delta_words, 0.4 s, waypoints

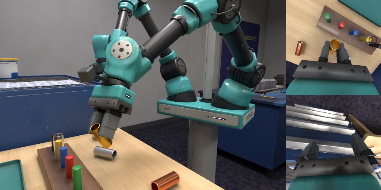R -188 107 945, 0 100 0, 82 0 -58, 94. L -91 155 422, -24 87 -42, -79 8 61, 24. Camera 257, 0 17 99, 100 -1 0

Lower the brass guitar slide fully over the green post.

L left 20 up 16 near 66 tipnear 21 ccw 4 tipleft 18 close 10
